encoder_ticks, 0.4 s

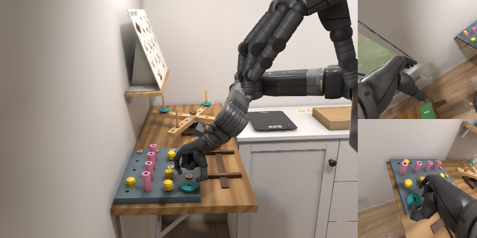R joints 88 27 -92 104 -135 93 -57, 533 -80 62, 16 19 -97, 76 -65 0, 36, tips 14 12 112, 15 83 114, 6 44 74, -10 40 66, -22 39 59. L joints 11 127 32 102 120 -80 30, 366 331 442, 0 0 -100, -100 0 0, 96, tips 15 12 123, 21 -106 124, 4 -106 125, -13 -107 122, -28 -104 102. Torso joints 264. Base. Camera 472 685 526, 10 -93 -34, -100 -8 -5
3046,2353,997,3234,509,3107,1401,36,14,12,112,15,83,114,6,44,74,-10,40,66,-22,39,59,2168,3497,2414,3213,3418,1135,2385,96,15,12,123,21,-106,124,4,-106,125,-13,-107,122,-28,-104,102,264,0,0,2048

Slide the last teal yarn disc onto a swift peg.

3036,2355,990,3235,498,3101,1407,36,14,12,112,15,83,114,6,44,74,-10,40,66,-21,39,59,2168,3498,2414,3213,3418,1135,2385,96,15,12,123,21,-106,124,4,-106,125,-13,-107,122,-28,-104,102,264,0,0,2048
